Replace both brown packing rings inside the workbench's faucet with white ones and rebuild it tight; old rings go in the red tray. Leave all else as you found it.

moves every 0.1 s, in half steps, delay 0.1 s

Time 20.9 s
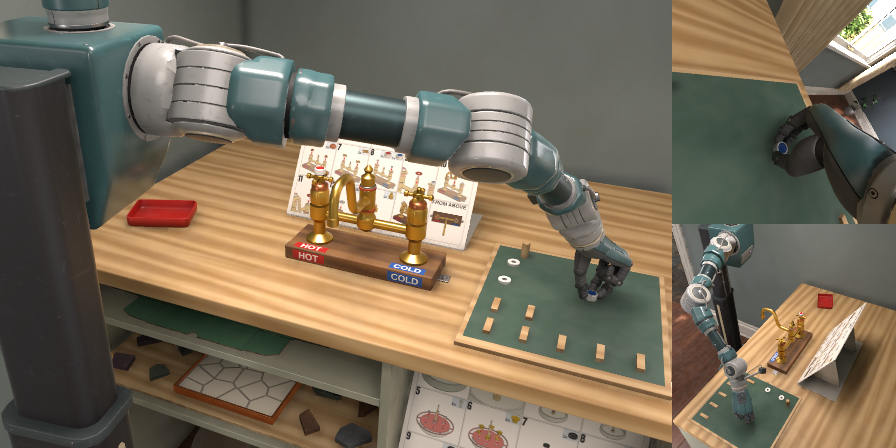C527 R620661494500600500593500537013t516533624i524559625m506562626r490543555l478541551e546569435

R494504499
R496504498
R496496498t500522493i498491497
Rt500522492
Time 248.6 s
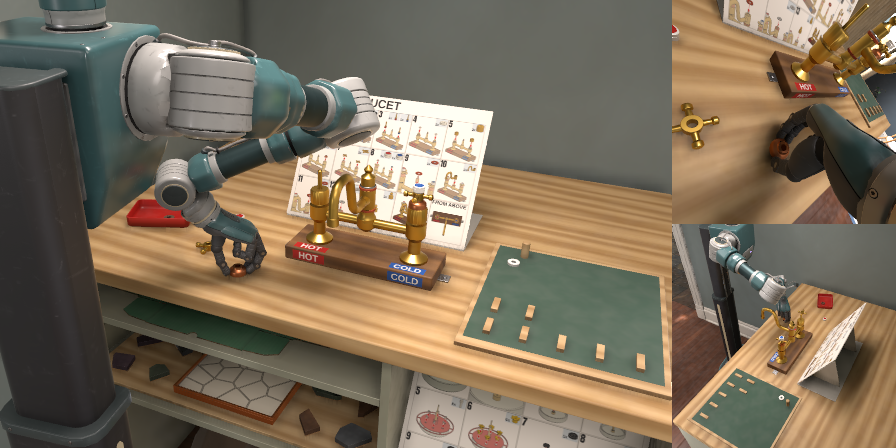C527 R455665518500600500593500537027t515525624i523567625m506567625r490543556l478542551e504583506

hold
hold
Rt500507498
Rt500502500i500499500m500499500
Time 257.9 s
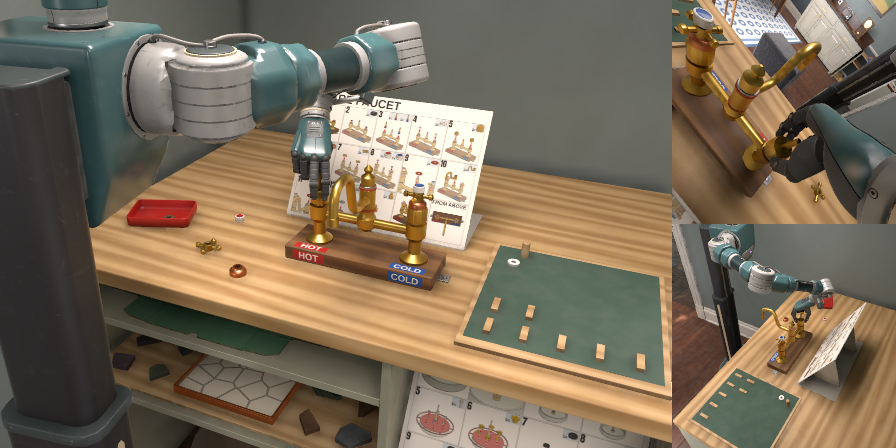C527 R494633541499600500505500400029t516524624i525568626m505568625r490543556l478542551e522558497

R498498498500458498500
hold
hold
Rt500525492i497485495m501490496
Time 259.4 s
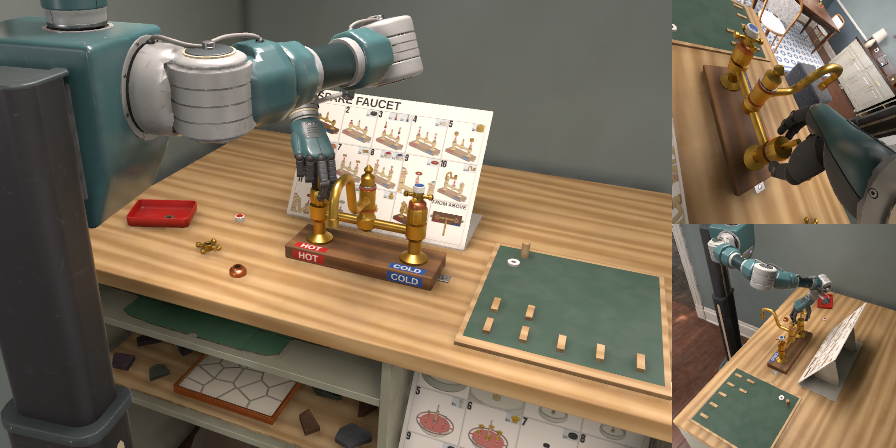C527 R494632541500600500531500405043t515518624i524576626m506575625r490540561l479540556e520556499

R496500498500582500500l500499504
R498500498500600500500r500500503l500500502e522514478
R498500498502604500500
R498498498502604498500r500499501
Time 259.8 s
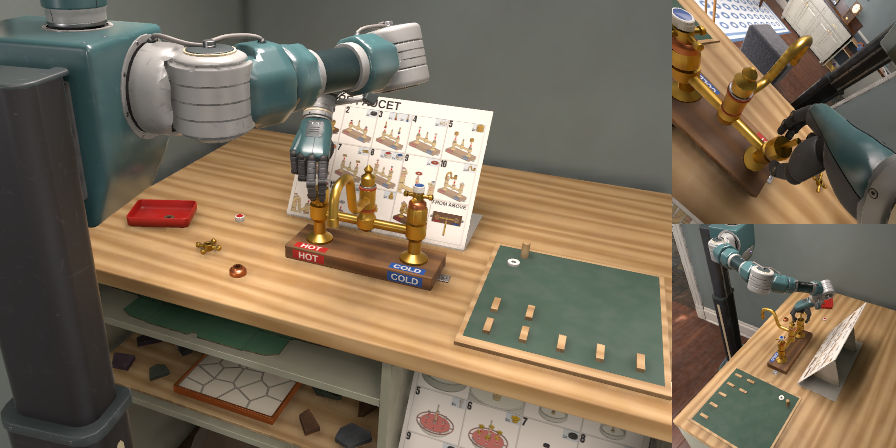C527 R494633541500600500465500406042t515518624i524576626m506575625r490540565l478539559e524559494

R498498498500604500500r500500501e544510448
R496498498500604500500
R496498498502604500500e550496427
R496498498502606500500
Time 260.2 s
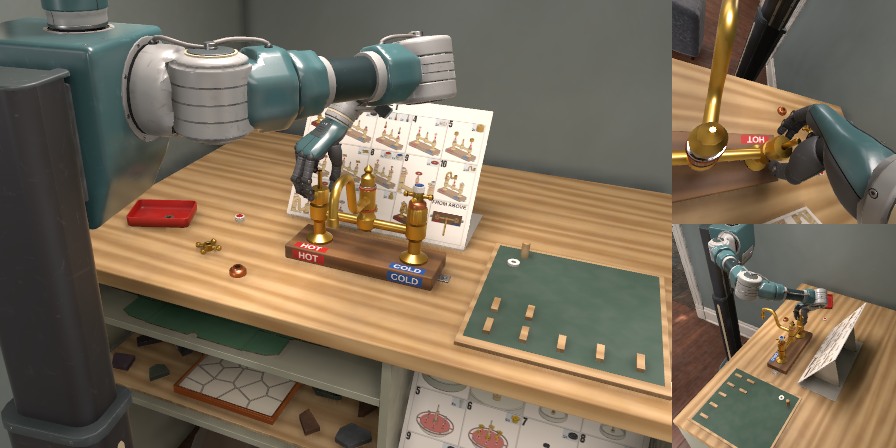C527 R494633541501600499410500457042t515518624i524576626m506575625r490540566l478539559e534560481

R496498498502606500500
R496500498502604500500e539492418
R496498500502602498500
R496498500502592498500
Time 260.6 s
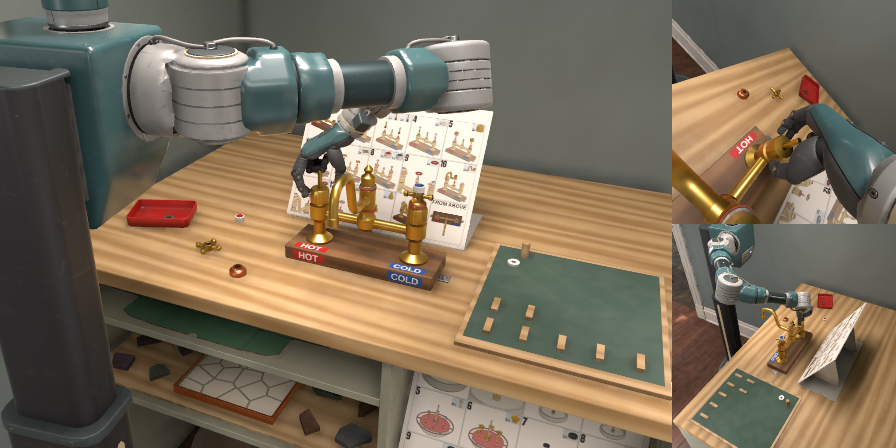C527 R495633541500600499403501523042t515518624i524576626m506575625r490540566l478539559e541558468

R496498498502582500500e513470453
R498498498502574500500
R496496498502564498500
R494498497500558500500e504486482
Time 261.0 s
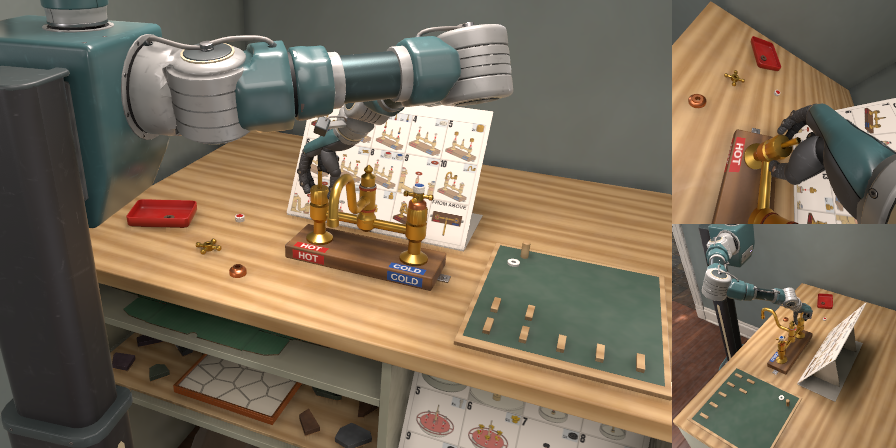C527 R495633541501600499436501576042t515518624i524576626m506575625r490540566l478539559e544551457

R494498497500556500500e504510484
R496500498500558500500e506530483
R496500500500564498500
R498498500502568498500e502530500
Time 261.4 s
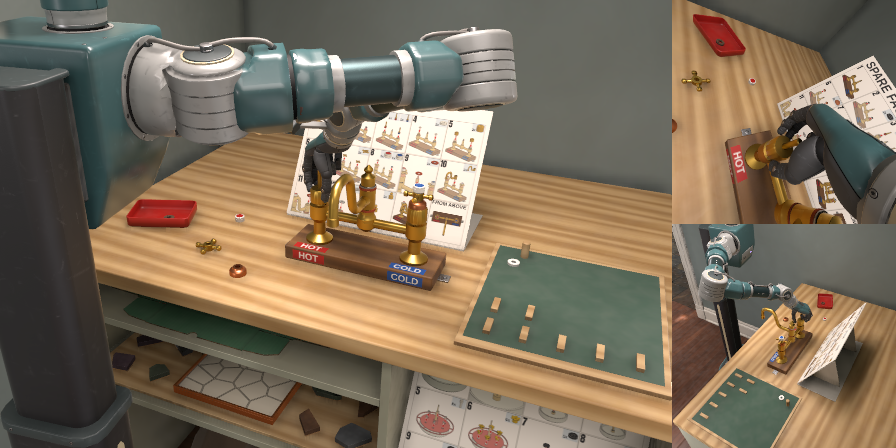C527 R494633540500600499474501596042t515518624i524576626m506575625r490540566l479539559e545555455

R498498502502576498500
R498498500500588498500
R496498502500596498500
R496498502500602498500e474516580
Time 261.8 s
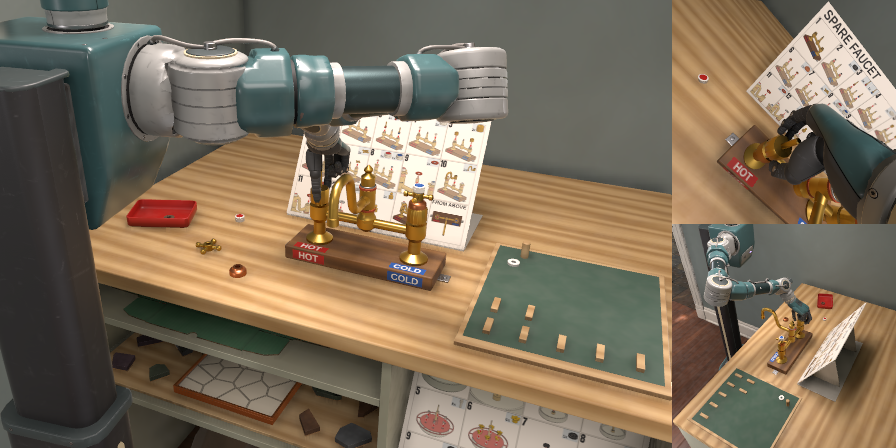C527 R495632541500600499526501596042t515518624i524576626m506575625r490540566l479539559e544559459

R498500500500604498500
R498500498500604498500e456514590
R498498498498606498500
R496498498498606498500
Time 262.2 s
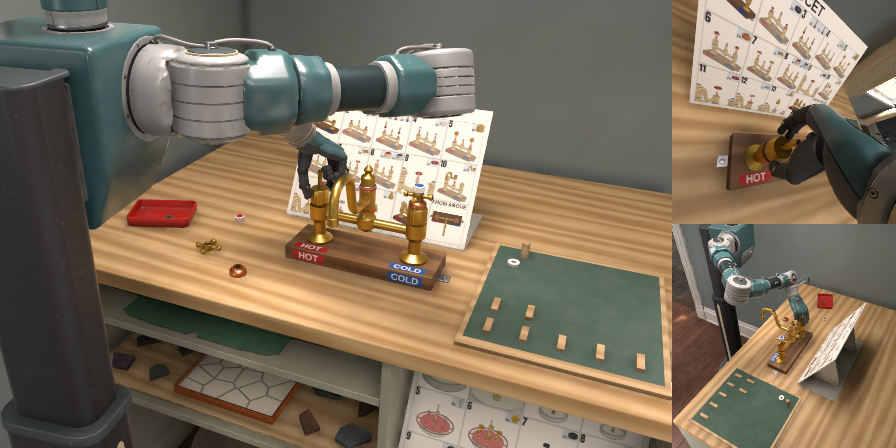C527 R495632541499600501590500543042t515518624i524576626m506575625r490540566l479539559e535564480

R496500498496604498500e451516569
R496500498496604498500e453478565
R496498498498588498500e458456556
R496498498498550498500
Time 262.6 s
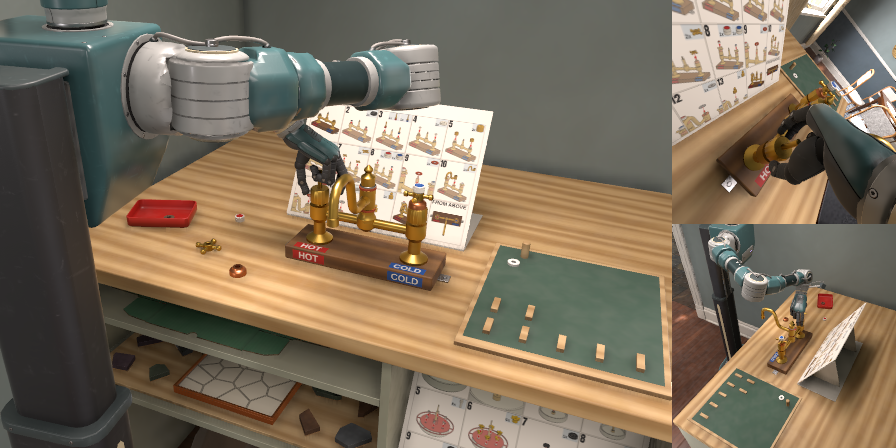C527 R494633541500600501596500472042t515518624i524576626m506575625r490540566l479539559e525562493

R498498498
hold
R498498498
R496498500500500500500t500504500i499494500m500495500
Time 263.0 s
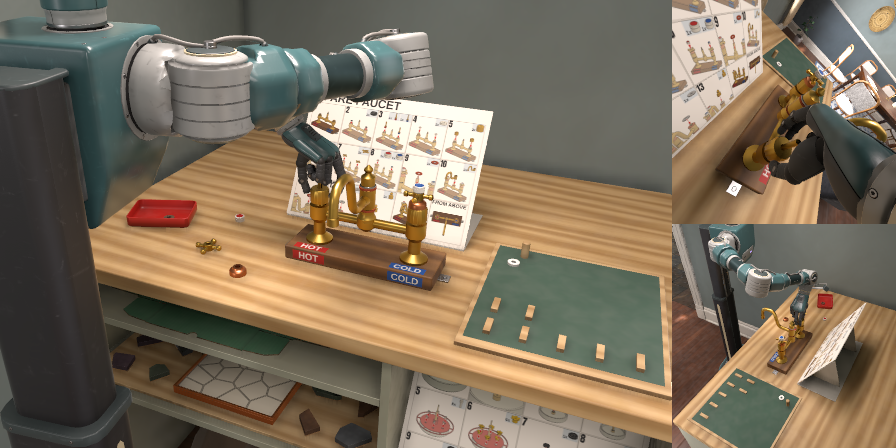C527 R495632541500600500594500466042t515518624i524576626m506575625r490540566l479539559e524561494

Rt500505500
Ri500494500m500495500
Rt500504500i500493500m500495500
Rt500502499i500497499m500498499
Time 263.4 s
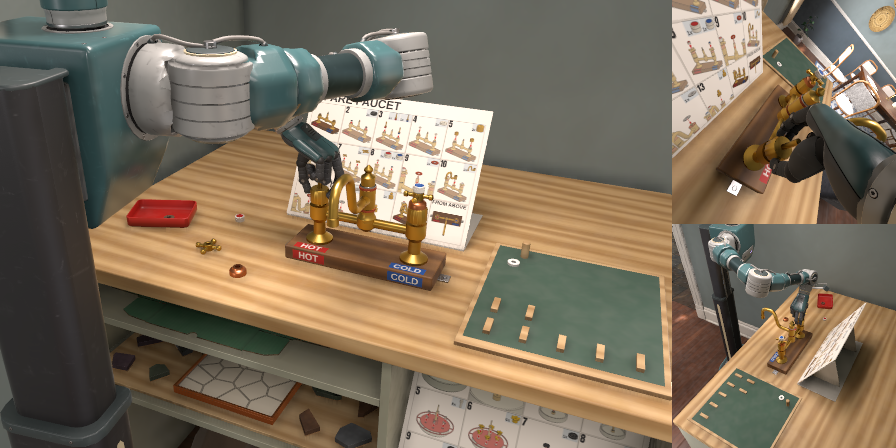C527 R494632541500600500594500466033t515522625i524570626m506570626r490540566l479539559e524561494

Rt500509498i499495498m500496498r500500498l500500499
Rt501516496i499493497m500494497r500500497l501500497
Rt501518496i499492498m500493498
R498498498500484500500m500492498r500500497l501501497
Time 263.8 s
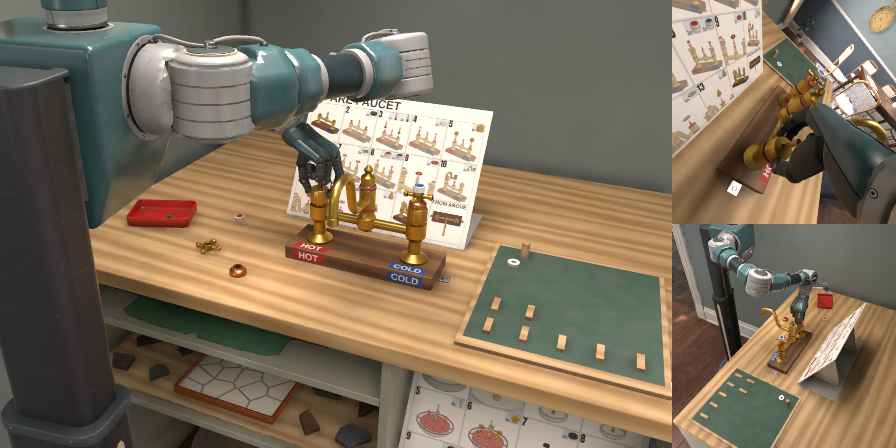C527 R494633541500600500594500466031t516523624i524569625m506569625r490540564l479539558e524561494

R498498498500444500500r500500497e518480482
R498498498500412502500i499491498l500500498
R498498498500398502500r500500497l500500498
R498500498500396500500e545478438
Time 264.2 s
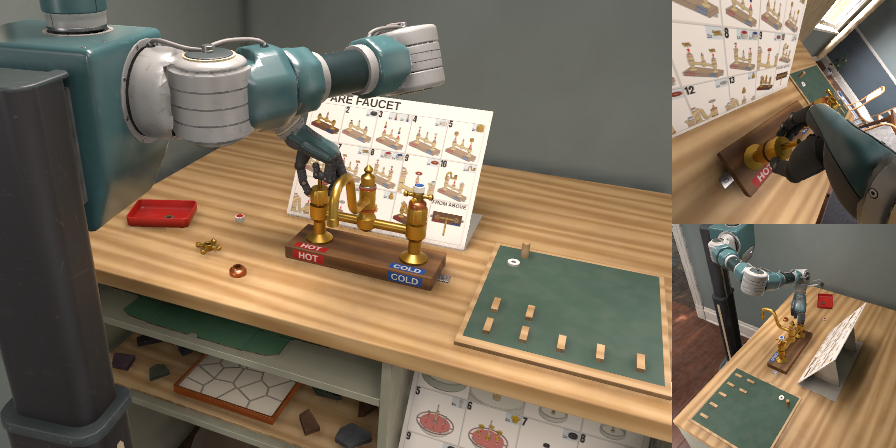C527 R494632541499600499599501510031t516523624i524569625m507569625r490540561l479540555e528558491

R498500498502396500500r500501497l500501498
R498500498500396502500e551480413
R498500498500396502500
R498500498500396500500r499501498l500501498e542488406
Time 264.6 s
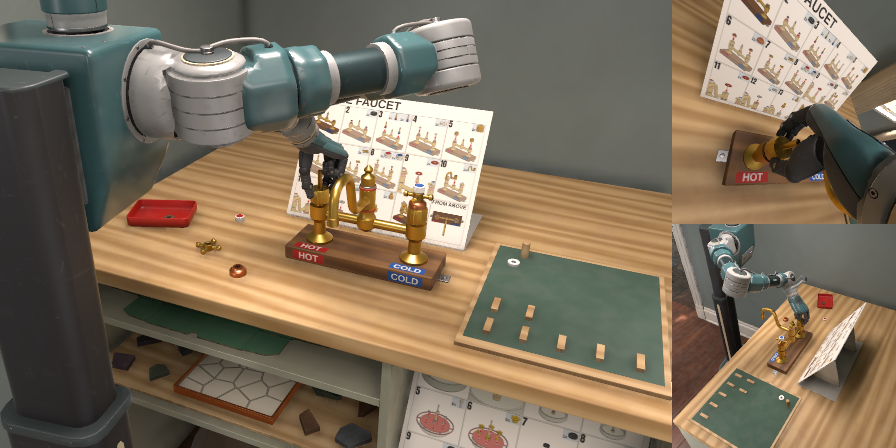C527 R494632541500600499557501582031t516523624i524568625m507569625r490541558l479541553e539553471

R498500496500396502500
R498500498500402502500e521486432
R498500496502418502500t499516496r500502499e508476461
R498500496500432502500
